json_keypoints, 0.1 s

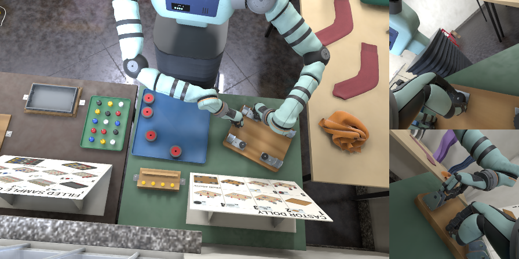R 425 243 26, 7 26 -96, 21 94 27, 0, tips 8 36 100, 18 38 104, 1 42 104. L 384 326 37, 0 0 -100, 82 57 0, 12, tips 16 -22 104, 12 -57 106, 5 -36 55. Base. Camera 841 56 1065, -33 2 -94, -12 99 6
{"right": {"points": [417.2, 211.3, 141.5, 423.1, 233.7, 23.4, 427.2, 252.5, 28.8], "thumb": [8.1, 36.3, 100.3], "index": [17.7, 37.8, 103.6], "middle": [1.4, 42.2, 104.2]}, "left": {"points": [384.2, 325.5, 156.6, 397.7, 334.8, 36.6, 371.1, 316.4, 36.6], "thumb": [16.1, -21.8, 104.2], "index": [12.2, -57.0, 105.6], "middle": [5.5, -36.5, 55.1]}, "base": [0.0, 0.0, 0.000]}

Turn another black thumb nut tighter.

{"right": {"points": [416.7, 212.8, 129.1, 421.5, 233.5, 10.6, 425.6, 252.4, 15.8], "thumb": [8.3, 35.2, 99.9], "index": [17.8, 38.6, 104.0], "middle": [1.2, 42.8, 106.4]}, "left": {"points": [384.7, 327.2, 155.9, 393.2, 342.1, 36.0, 376.1, 312.4, 35.9], "thumb": [15.0, -19.8, 104.2], "index": [12.3, -57.3, 105.5], "middle": [5.5, -36.5, 55.4]}, "base": [0.0, 0.0, -0.001]}
